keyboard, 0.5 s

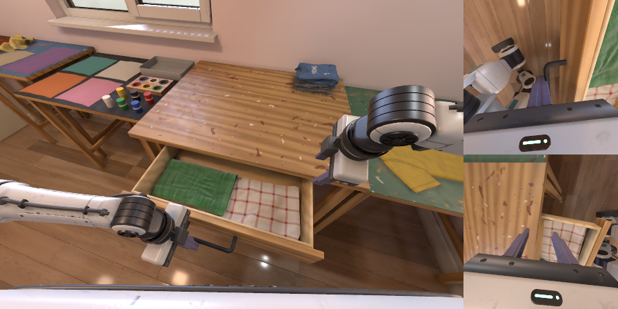R 242 381 262, 10 94 33, -27 34 -90, 61. L -116 570 109, 26 96 -1, 27 -6 96, 0. Base. Camera 1304, 0 77 63, 100 0 0

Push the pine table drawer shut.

L> d10 w36 i2 j1
